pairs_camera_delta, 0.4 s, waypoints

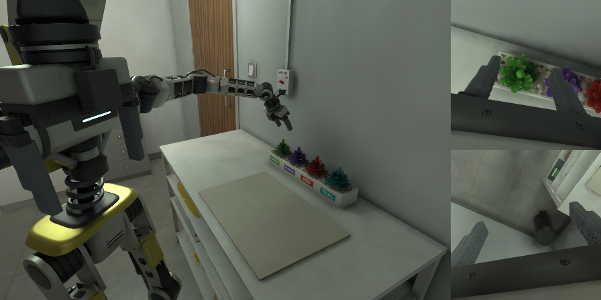R -146 25 282, 5 91 41, 38 -40 83, 110. L 276 -114 1143, 51 63 58, 49 34 -80, 66. Base. Camera 583, -5 -91 -41

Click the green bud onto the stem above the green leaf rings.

R: position x=-1 y=+0 z=-1 | L: position x=+0 y=-2 z=-1 rotation rx=+0.3 ry=+0.1 rz=+0.0 grip=+44 | base forward=+0 left=+0 turn_left=+0.0
